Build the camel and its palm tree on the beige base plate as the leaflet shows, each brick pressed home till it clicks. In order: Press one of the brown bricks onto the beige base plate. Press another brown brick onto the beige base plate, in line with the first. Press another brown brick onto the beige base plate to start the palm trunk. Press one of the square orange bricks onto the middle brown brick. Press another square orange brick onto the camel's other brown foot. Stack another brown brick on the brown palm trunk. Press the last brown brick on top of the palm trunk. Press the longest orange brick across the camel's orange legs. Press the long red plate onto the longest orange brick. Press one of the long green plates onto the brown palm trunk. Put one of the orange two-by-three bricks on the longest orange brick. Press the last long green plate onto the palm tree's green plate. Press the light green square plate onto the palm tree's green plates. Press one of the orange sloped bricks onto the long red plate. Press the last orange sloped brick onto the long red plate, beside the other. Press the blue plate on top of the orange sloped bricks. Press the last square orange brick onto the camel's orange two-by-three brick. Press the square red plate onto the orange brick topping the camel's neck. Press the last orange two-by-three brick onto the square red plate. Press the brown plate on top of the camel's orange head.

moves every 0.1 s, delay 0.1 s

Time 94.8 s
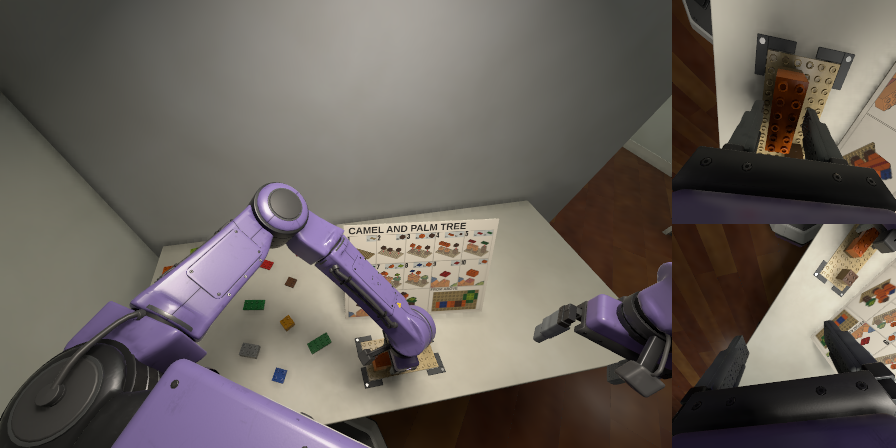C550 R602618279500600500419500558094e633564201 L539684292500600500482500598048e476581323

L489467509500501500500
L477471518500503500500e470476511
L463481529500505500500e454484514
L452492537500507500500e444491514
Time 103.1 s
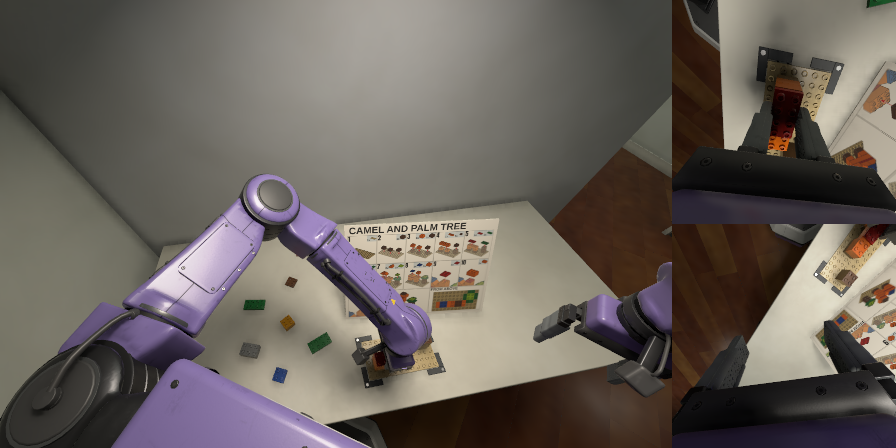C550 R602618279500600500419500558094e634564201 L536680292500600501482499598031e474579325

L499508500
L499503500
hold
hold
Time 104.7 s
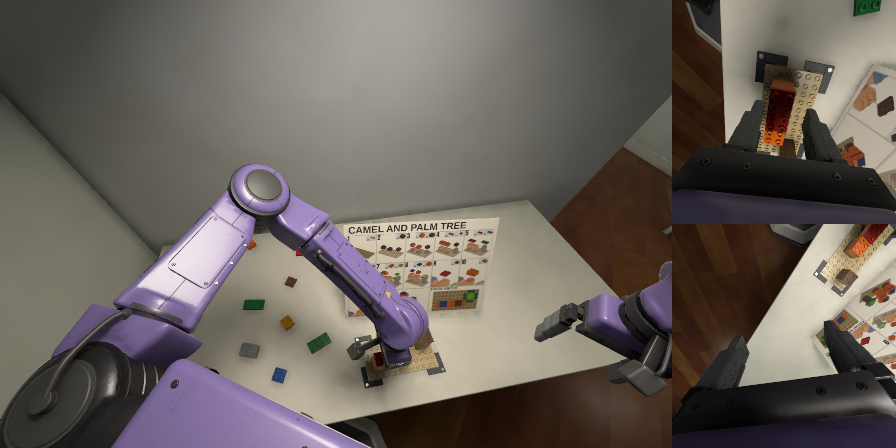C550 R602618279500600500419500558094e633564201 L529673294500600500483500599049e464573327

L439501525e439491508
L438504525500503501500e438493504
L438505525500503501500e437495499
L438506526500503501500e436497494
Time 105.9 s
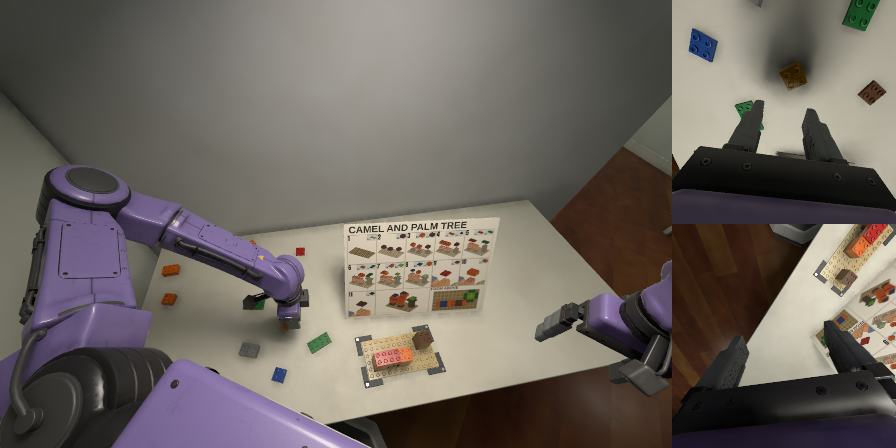C550 R602618279500600500419500558094e633564201 L470679319501600500493500600049e402571314

L438514526500503501500
L440515525
L446515522500502501500
L455515519
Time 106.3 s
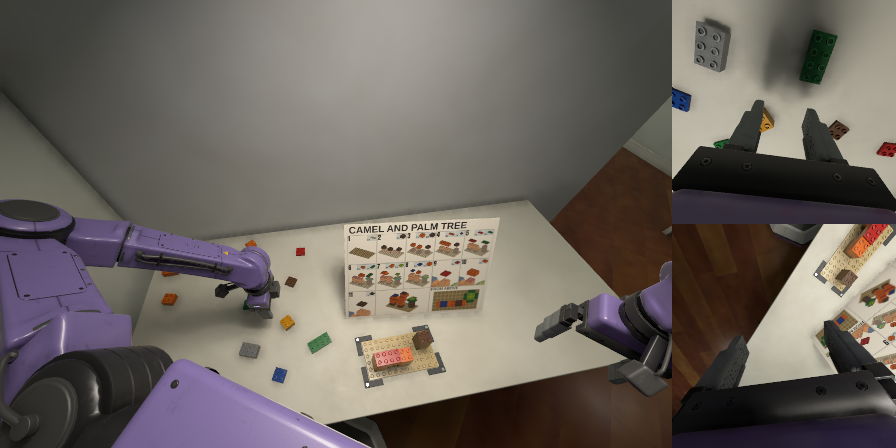C550 R602618279500600500419500558094e633564201 L450683327500600500496500600049e389575301

L469515513
L481515508501501500500
L491511504
L496506502
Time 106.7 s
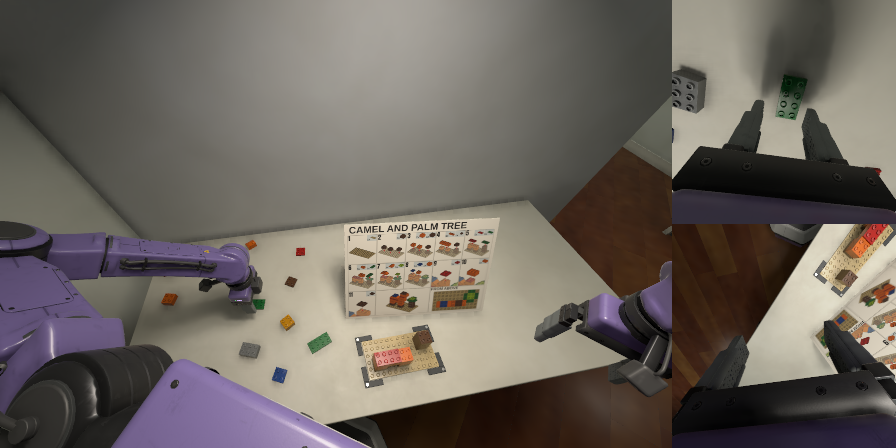C550 R602618279500600500419500558094e633564201 L440688331500600500497500600049e387577298

hold
hold
hold
L500499502
L499500504500501501500
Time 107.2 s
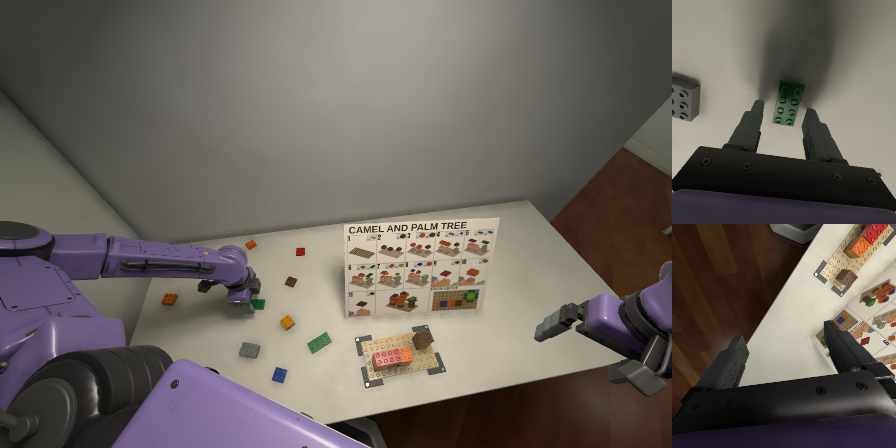C550 R602618279500600500419500558094e633564201 L439689332500600500497500600049e387577298

L499508504
L499516503
L500520501
L500517501
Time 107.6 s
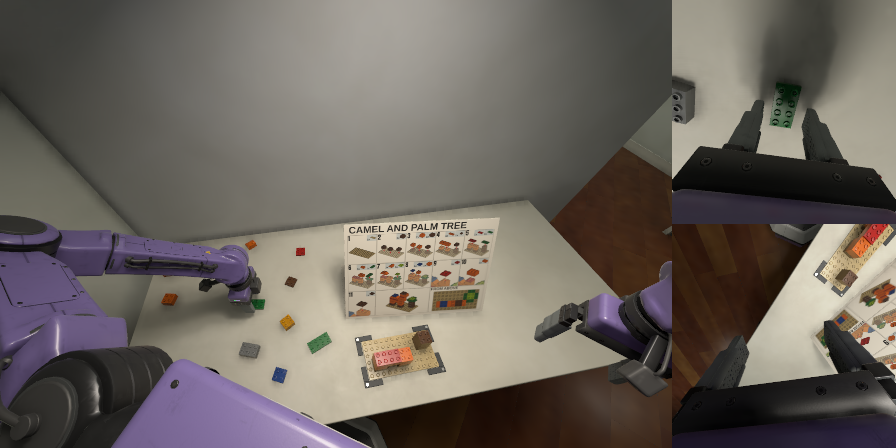C550 R602618279500600500419500558094e633564201 L439692333500600500498500600049e391576303

L500511500500500499500
hold
L500501499
hold
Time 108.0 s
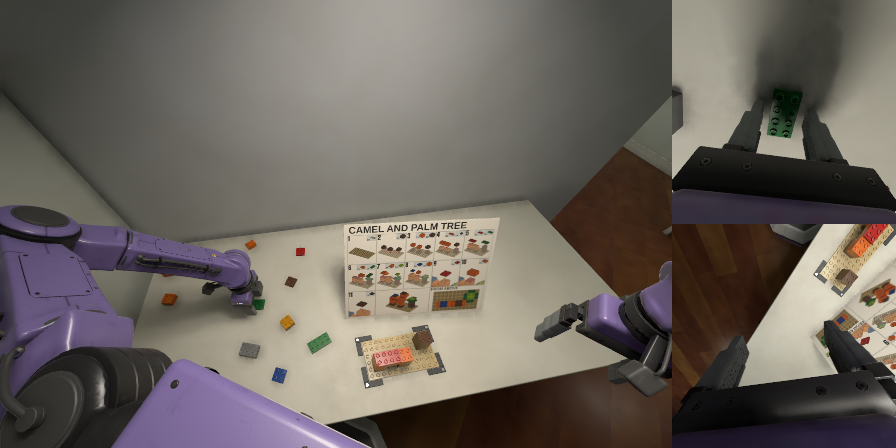C550 R602618279500600500419500558094e633564201 L439696333500600500498500600049e392576305

hold
hold
L500500500500500500460
L500500500500500500460
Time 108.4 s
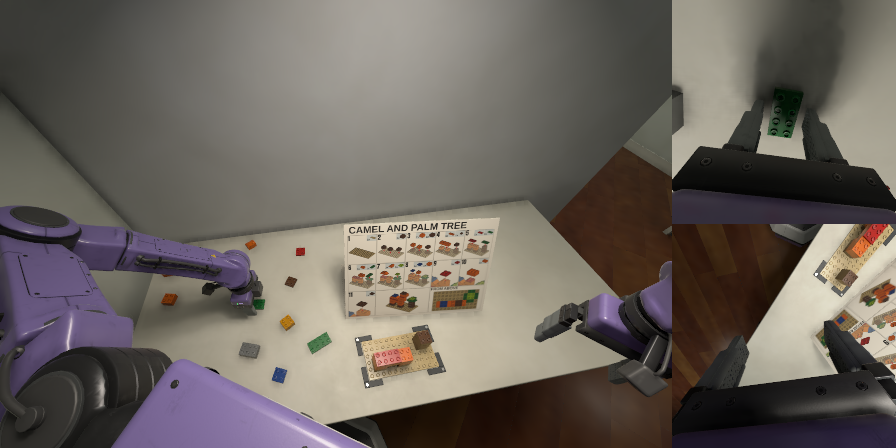C550 R602618279500600500419500558094e633564201 L439696333500600500498500600032e392576304

L500500500500500500468
hold
L503495499
L507486498e494499492
L518478495e496498494
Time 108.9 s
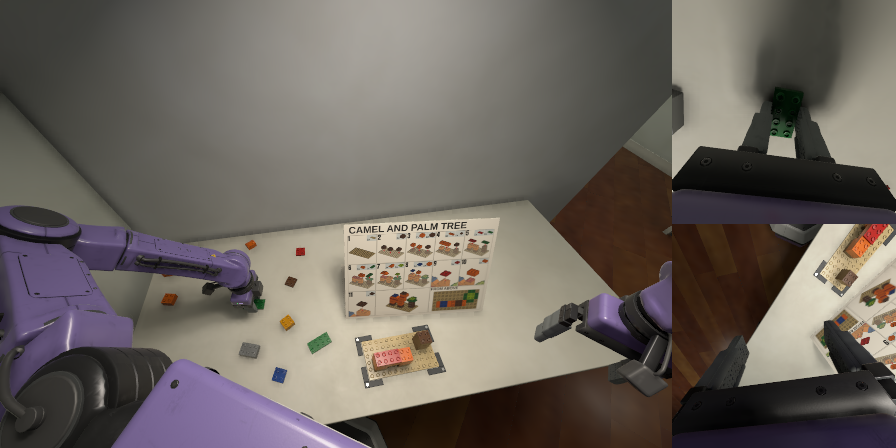C550 R602618279500600500419500558094e633564201 L440694332500600500498500600031e392576304

L533475492500499500500e505494505
L548475489500498500500e520490521
L559478487e532488532
L565480486499497500500e539488536
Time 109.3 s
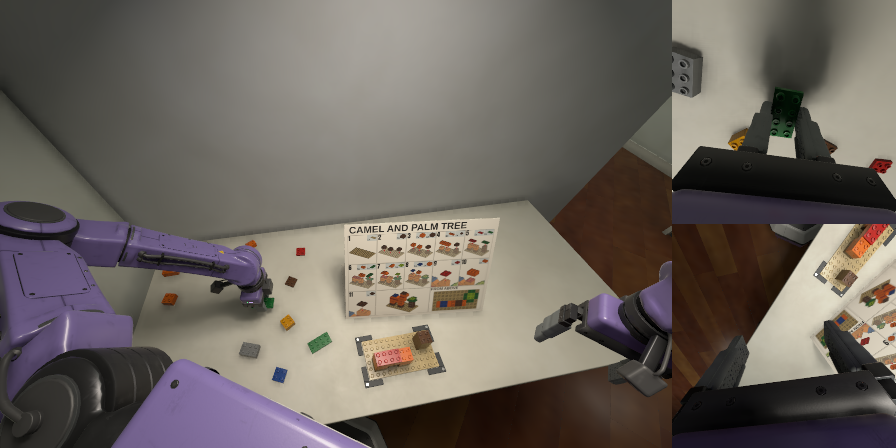C550 R602618279500600500419500558094e633564201 L453686330500600501497499600031e396574308

L568482484e548489538
L568483483500497500500e552490536
L569485483e556493533
L569486483500497499500
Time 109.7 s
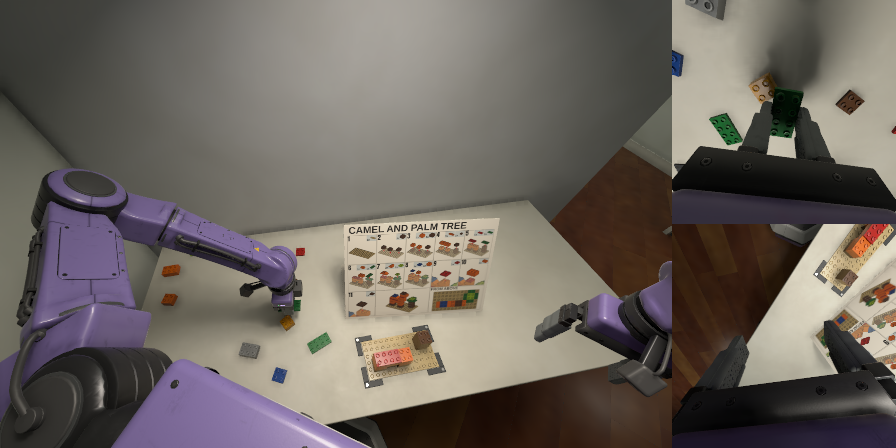C550 R602618279500600500419500558094e633564201 L475681325499600500493499600031e413570320

L569487483
L569488484499497499500e563495520
L569489484e565499515
L570490483500497499500e565501510
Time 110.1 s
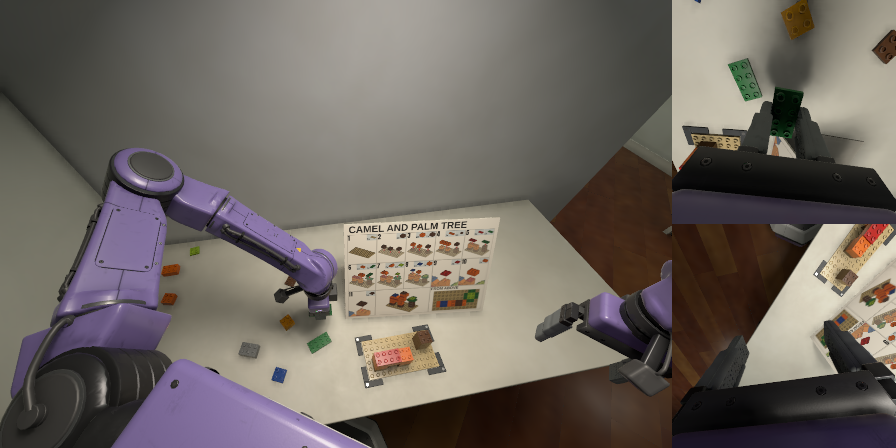C550 R602618279500600500419500558094e633564201 L498677319499600500491500600031e433569328

L570491483e564503505
L570492483500497499500e561504501
L570493484e560507497
L570494484500497499500e561507492
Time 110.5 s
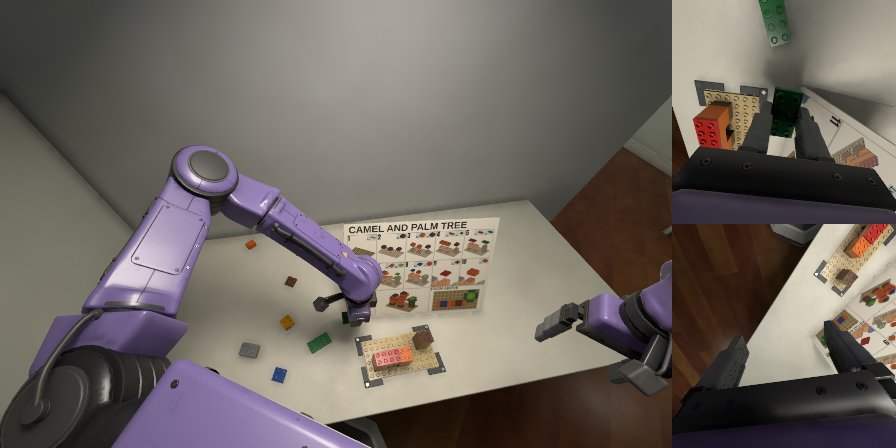C550 R602617279500600500419500558094e633564201 L521674314500600500488500599031e455570329

L570495484500497499500e560509488
L570497484500497499500e558511484
L570499484500497499500e557515480
L565502485e553518478
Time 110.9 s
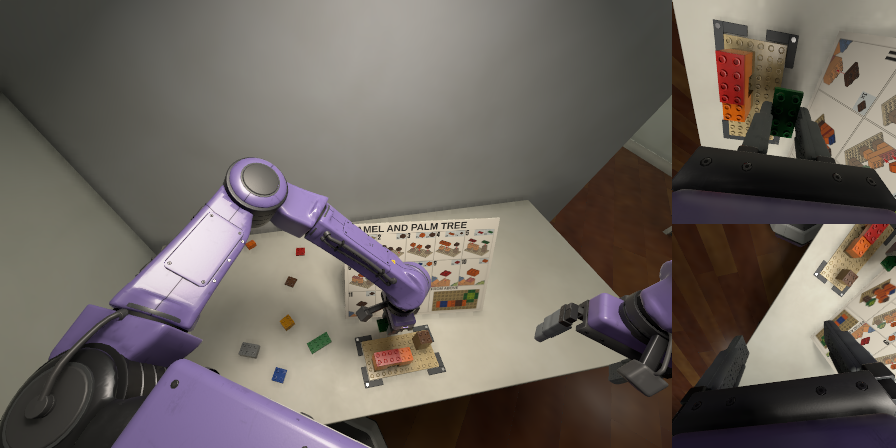C550 R602618279500600500419500558094e633564201 L544673308500600500484500599031e475573324

L557505487500498499500e545520477
L543510491e534519480
L527514495501499499500e523518485
L514514499
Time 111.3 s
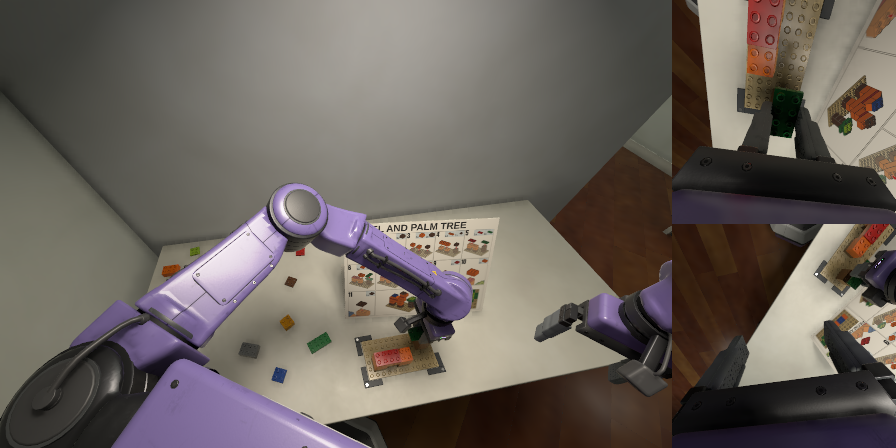C550 R602618279500600500419500558094e633564201 L559675305500600499483501598031e486578319

hold
L501504502
hold
hold
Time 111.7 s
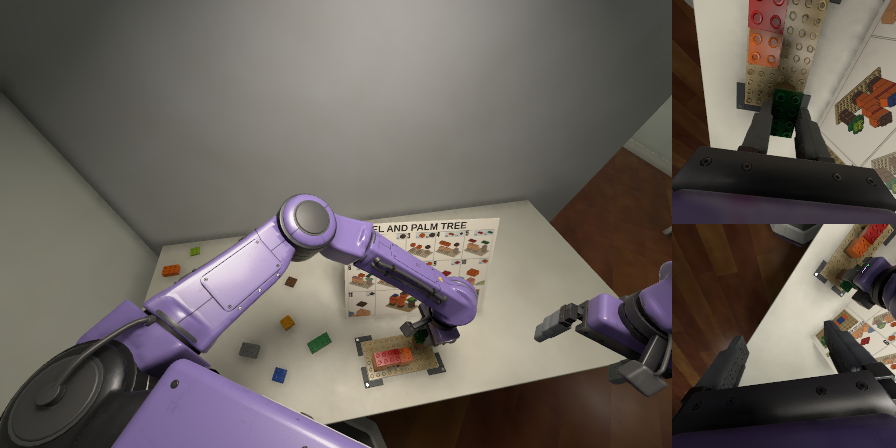C550 R602618279500600500419500558094e633564201 L562678304501600500482500598031e489582316

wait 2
Le493510503
Le490523504
Le484532505
Le486536502
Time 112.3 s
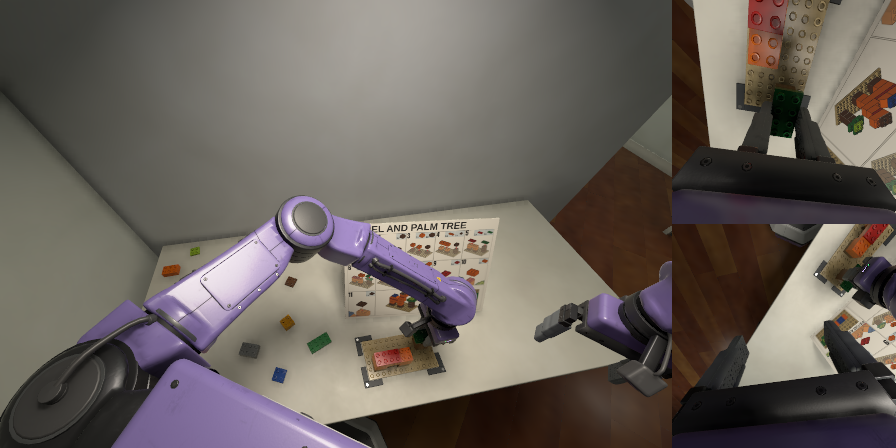C550 R602618279500600500419500558094e633564201 L561678304500600500483500598031e486587317

Le487528501
hold
hold
hold
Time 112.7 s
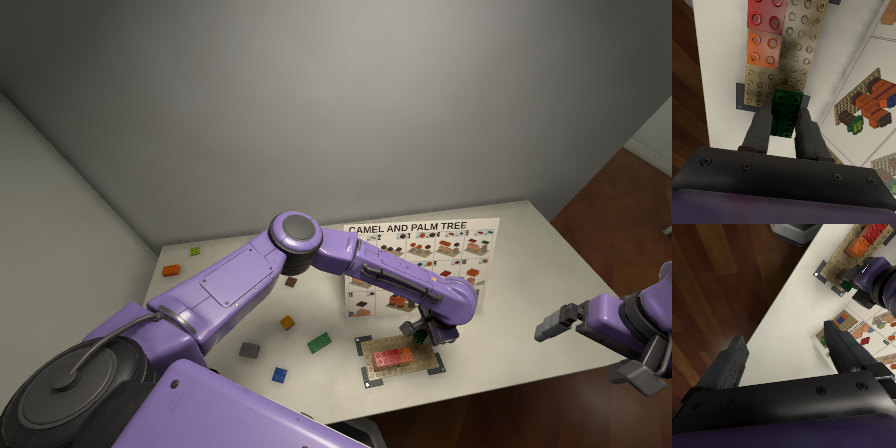C550 R602618279500600500419500558094e633564201 L562678304501600500482500598031e484594317

hold
L500501500
L500502499
L500504499
L500506499
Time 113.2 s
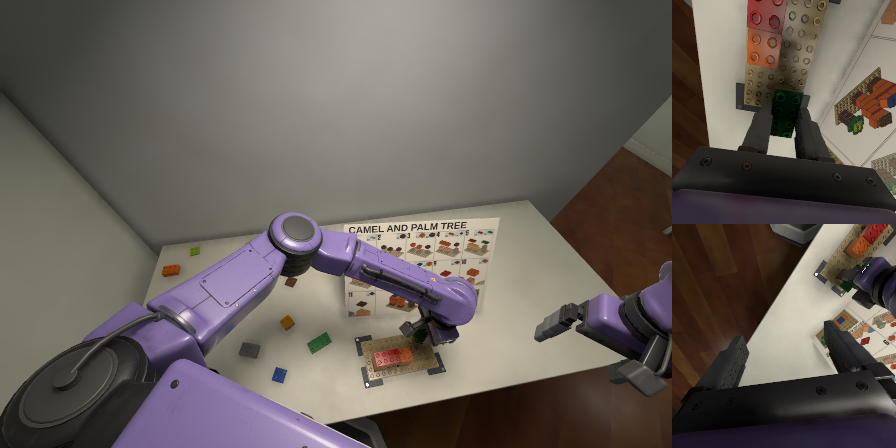C550 R602618279500600500419500558094e633564201 L562678304500600500482500598031e484594317

L500509500
L500511500
L500511500
L500508500
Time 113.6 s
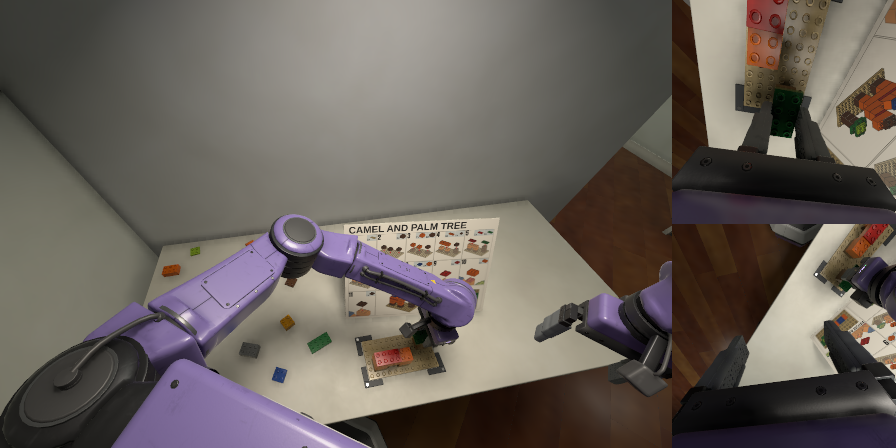C550 R602618279500600500419500558094e633564201 L562680305501600501483500598031e484595317

L500504500
L500501500
hold
L500500500
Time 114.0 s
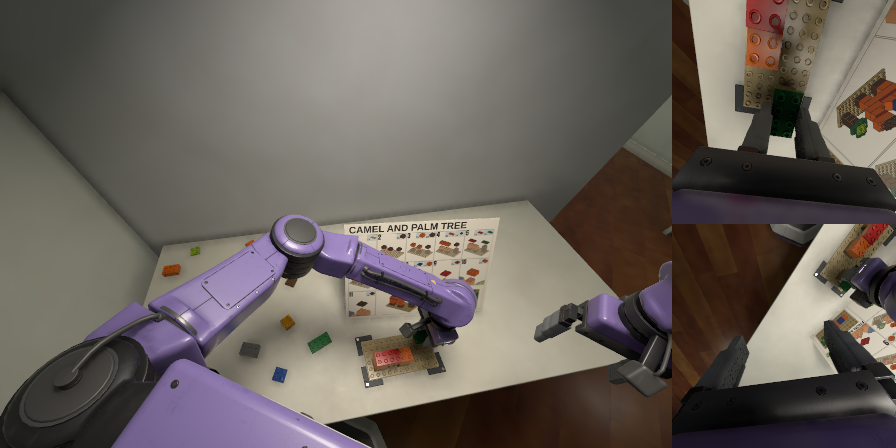C550 R602618279500600500419500558094e633564201 L562680304500600500483500598031e484595317

Le498503500
hold
hold
hold
